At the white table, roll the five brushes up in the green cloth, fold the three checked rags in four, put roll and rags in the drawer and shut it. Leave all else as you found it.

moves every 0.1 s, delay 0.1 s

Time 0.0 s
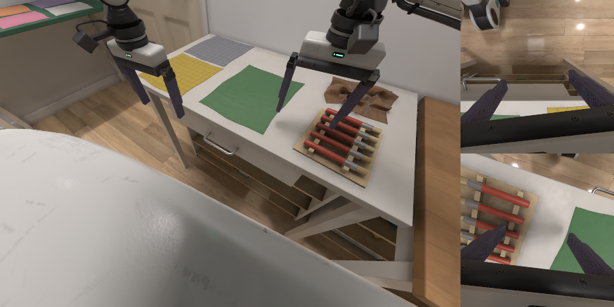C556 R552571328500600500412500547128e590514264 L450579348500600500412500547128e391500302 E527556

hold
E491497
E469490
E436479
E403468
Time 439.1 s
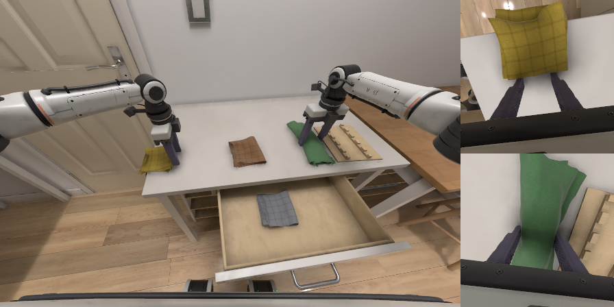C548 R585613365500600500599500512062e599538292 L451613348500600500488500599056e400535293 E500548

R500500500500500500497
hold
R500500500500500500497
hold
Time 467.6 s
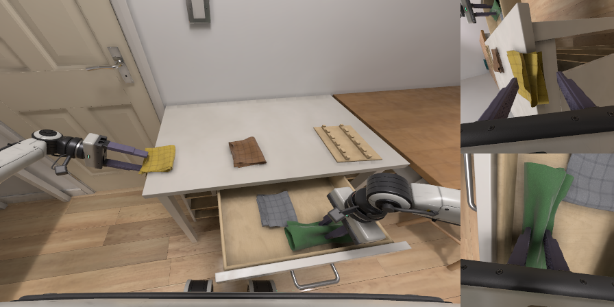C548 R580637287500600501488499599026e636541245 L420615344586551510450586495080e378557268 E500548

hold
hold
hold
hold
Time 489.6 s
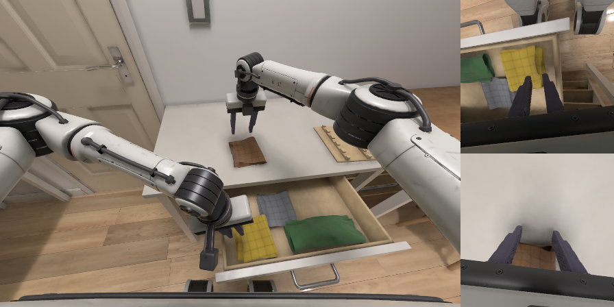C548 R515604376498598518599500512062e559536302 L505619282524597503404524488022e419538302 E500548

L491470502500500503500
L487472501e488478495
L478476500499500501500
L470480501500500501500
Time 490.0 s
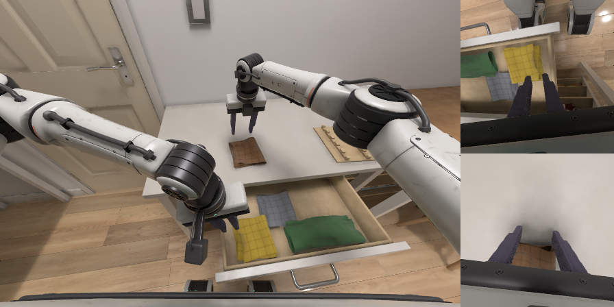C548 R515605376498598518599500512062e559536302 L498606283521598502403521488022e412528299 E500548

L465483501500500501500
L463483501
L463483500500500502500
L463483500
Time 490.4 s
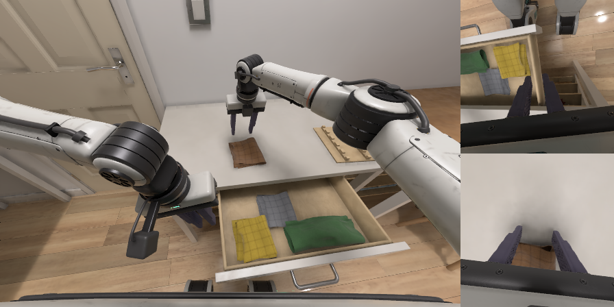C548 R515605376498598518599500512062e559536302 L485599283520598503403521488022e399525292 E500548

L462483501
L462484500499500501500
L463484500499500502500
L464484500
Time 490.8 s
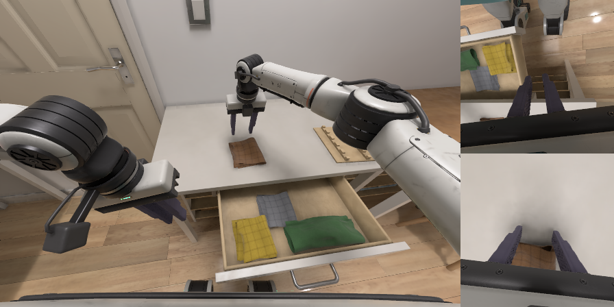C548 R515605376498598518599500512062e559536302 L466590284519598502403519488022e379524273 E500548

L468485501
L474489500
L484493501
L493497501
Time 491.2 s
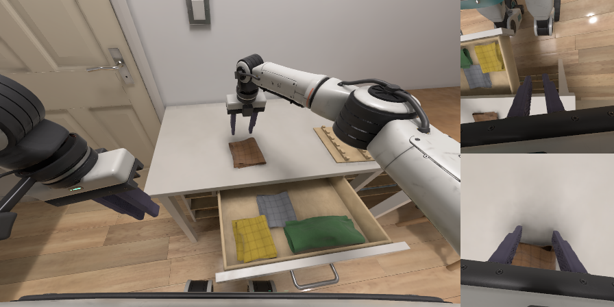C548 R515605376498598518599500512062e559536303 L455585284518598502402519488022e372525262 E500548

L497499501500500501500
L499500500
hold
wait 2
R500502499
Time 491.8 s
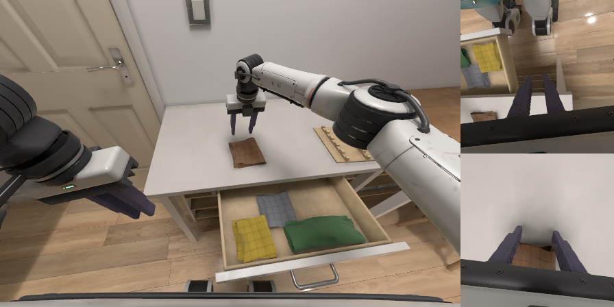C548 R515605376498598518599500512062e559536302 L454585284518598502402518488022e371526260 E500548

R500505498
R501509498
R501512497
R501514497499501501500
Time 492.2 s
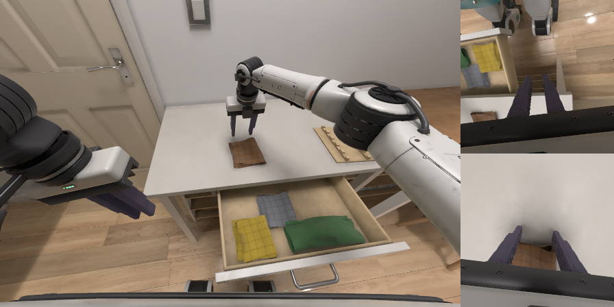C548 R515607376498598518599500512062e560537302 L454585284518598502402518488022e371526260 E500548

R501512496
R500509496500500500500
R500506496
R500504497
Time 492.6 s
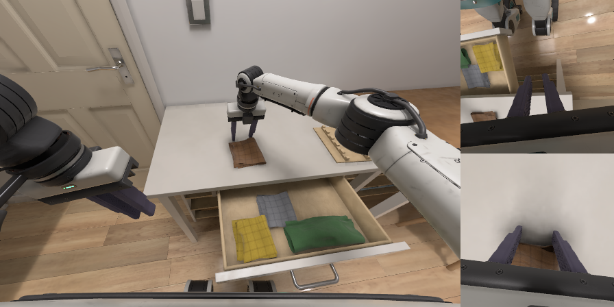C548 R515613374498598517599500512062e562540302 L454585284518598502402518488022e371526260 E500548

R500503498
hold
hold
hold
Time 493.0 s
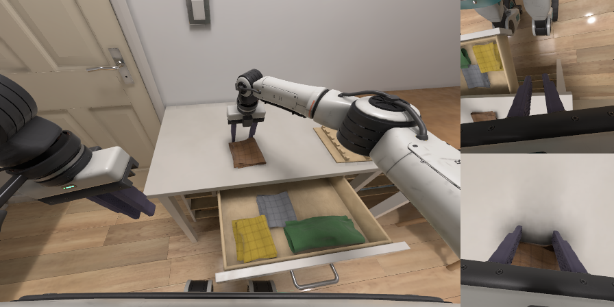C548 R515614373498599517599500512062e563540302 L454585284518598502402518488022e371526260 E500548

hold
R500500499
R501500497
R501500495
R501500493
R501500492
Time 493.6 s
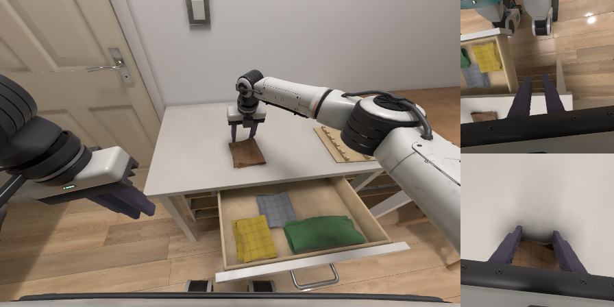C548 R515614371498598517599500512062e564540302 L454585284518598502402518488022e371526260 E500548

R502500491
R502500490
R501500489
R501500489
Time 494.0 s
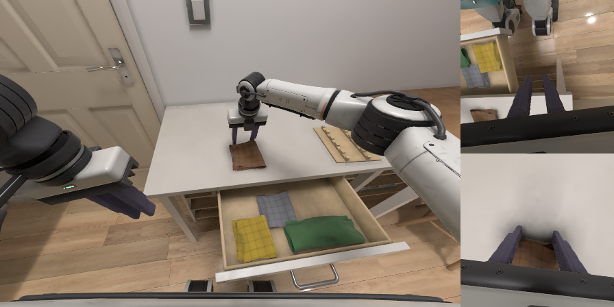C548 R516614367498598517599500512062e570540302 L454585284518598502402518488022e371526260 E500548

R502500489
R502500489
R501500489
R501500489
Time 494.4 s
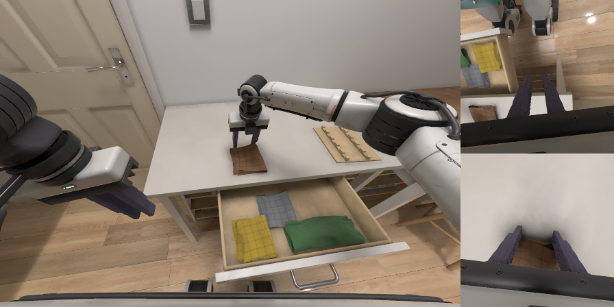C548 R516614362498598517599500512062e574539301 L454585284518598502402518488022e371526260 E500548

R502500489
R502500489
R501500489
R502500490
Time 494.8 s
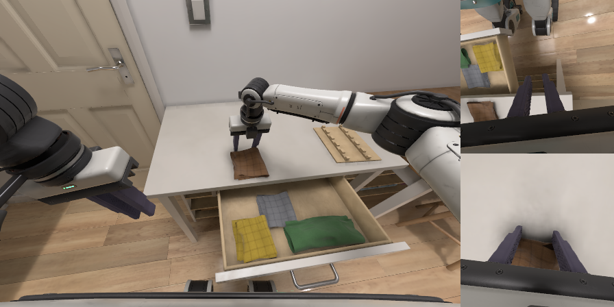C548 R517614357497598517599500512062e578539301 L454585284518598502402518488022e371526260 E500548

R502500491
R501500493
R500500495
hold
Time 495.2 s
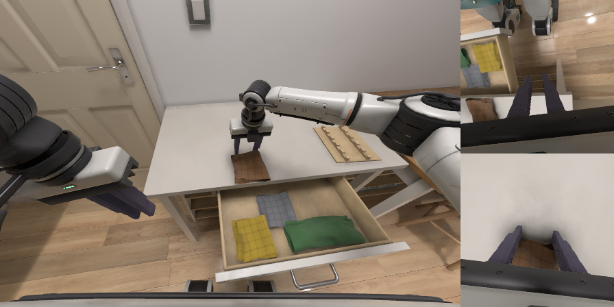C548 R517614354498598517599500512062e580539300 L454585284518598502402518488022e371526260 E500548

R500500499
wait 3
R500500499
R500500497
R501500496
R501500494
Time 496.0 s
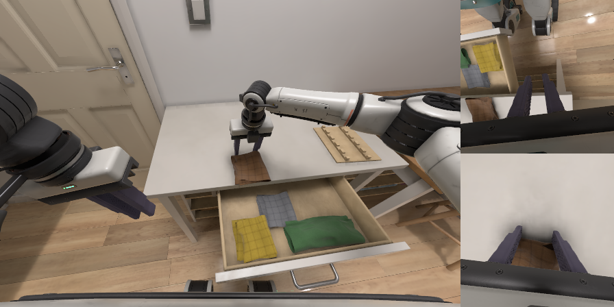C548 R517614353498598517599500512062e582539300 L454585284518598502402518488022e371526260 E500548

R501500492
R501501491
R501501492500500499500
R501500493
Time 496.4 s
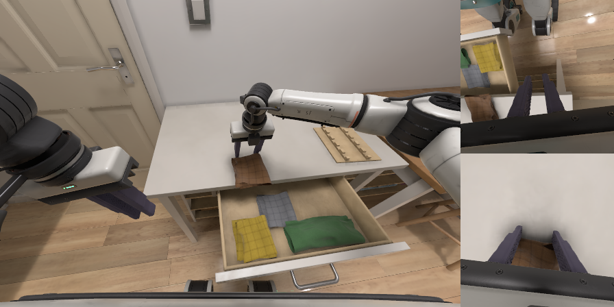C548 R518614350498598517599500512062e583539299 L454585284518598502402518488022e371526260 E500548

R501500495
R501500497
hold
hold
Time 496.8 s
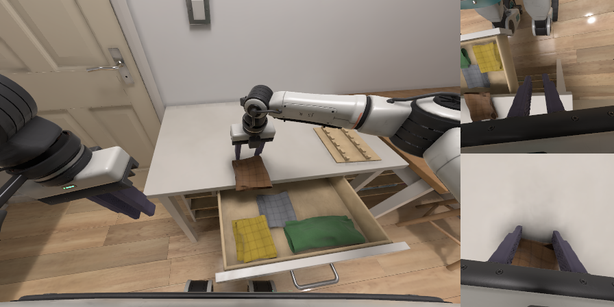C548 R518614347498598517599500512062e584538299 L454585284518598502402518488022e371526260 E500548

hold
hold
R499498500
R499494502
R500491503
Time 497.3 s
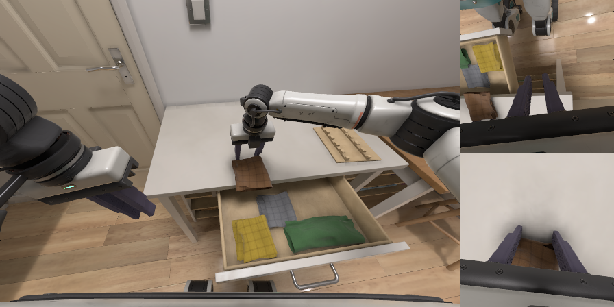C548 R518613348498598517599500512062e584538299 L454585284518598502402518488022e371525260 E500548

R500487503500499501500
R500484502501497501500
R501480501503493501500
R501477499505489501500
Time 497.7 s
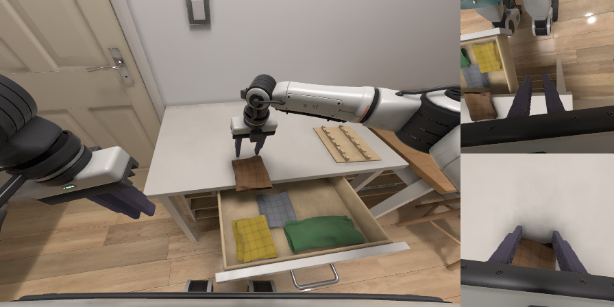C548 R518606348496598519598501517062e586535298 L454585284518598502402518488022e371525260 E500548

R501479497506487501500
R502484496506487500500
R502491495507487498500
R502496495509486497500
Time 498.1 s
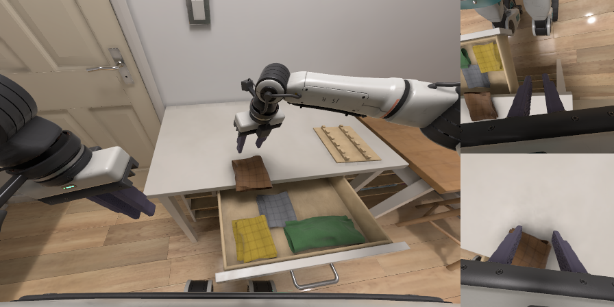C548 R519599347492596526594498534062e591532296 L454585284518598502402518488022e371526260 E500548

R502499495509486496500
R503500495509487496500
R502500495509487496500
R502500495509487496500
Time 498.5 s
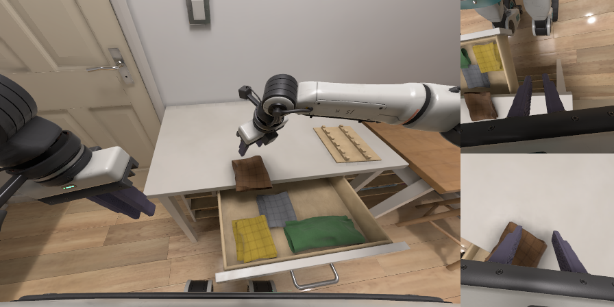C548 R520598345491592538584487552062e596531294 L454585284518598502402518488022e371526260 E500548

R502500495509487496500
R502500494508487497500
R502500494508487497500
R503500495509487496500
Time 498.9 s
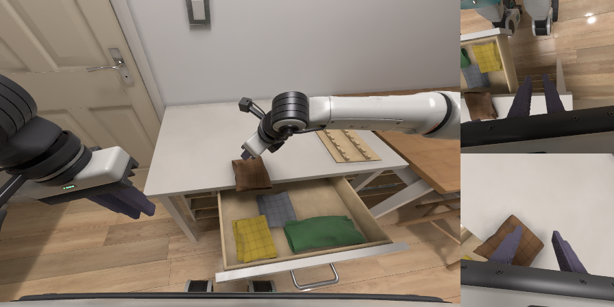C548 R521598342487587548571474565062e601531291 L454585284518598502402518488022e371526260 E500548

R503500495509486496500
R502500494509486496500
R502500495509487496500
R502500495509487496500e512499491
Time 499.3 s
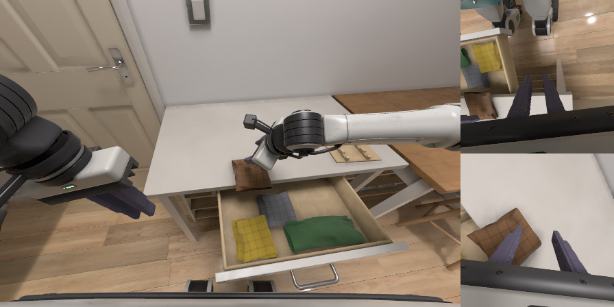C548 R522598340482580557554460574062e606532288 L454585284518598502402518488022e371526260 E500548

R502500495509487497500 Le501497499
R503499495509487497500
R503499494509487496500
R502501494509487496500
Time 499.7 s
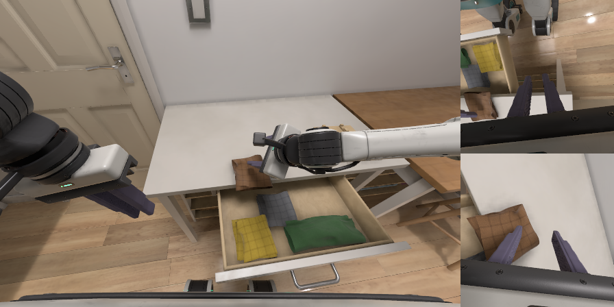C548 R523597338474573563537447576062e612531283 L454584284518598502402518488022e371524260 E500548

R502500495509487496500
R502500495509487496500
R502500495509486497500
R502500495509486497500
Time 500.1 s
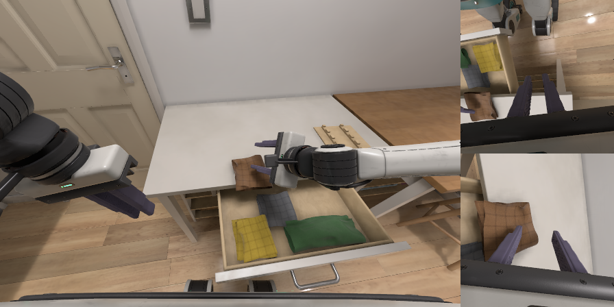C548 R523597335465566567517434573062e618533278 L454584284518598502402518488022e371524260 E500548

R503500494509487496500
R502500495509488496500
R502500496507489497500
R502500496506491498500e509505486
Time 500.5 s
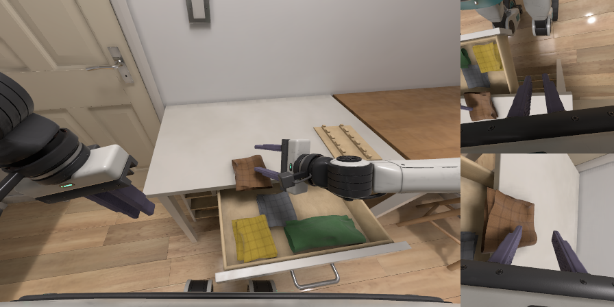C548 R525597333454558567498424565062e625536269 L454584284518598502402518488022e371524260 E500548

R501500498504494498500e506506491
R500500499502497499500
hold
hold
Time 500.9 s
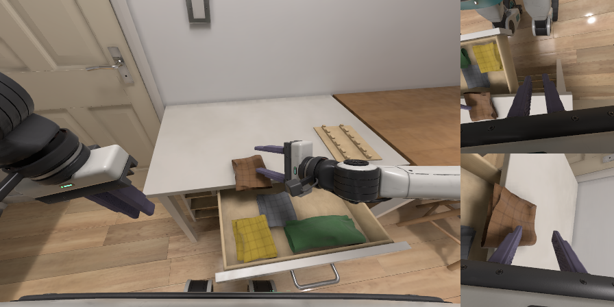C548 R525597332451556567493421561062e627537266 L454584284518598502402518488022e371524260 E500548

B499500500
B490500500
B475500500
B461500500
B452500500
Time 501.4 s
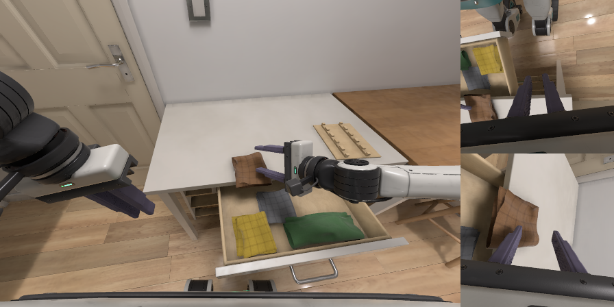C548 R525597332451557567493422562062e626537265 L454584284518598502402518488022e371524259 E500548

B451500500
B459500500
B473500500
hold
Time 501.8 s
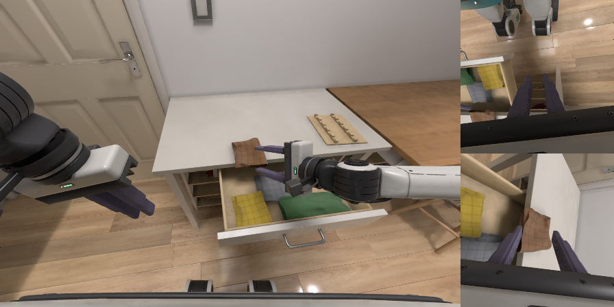C548 R525597332451556567493421561062e627537266 L454584284518598503402518488022e371524259 E500548

hold
R500502502500500500492 B500500500
R500502501
R499504501
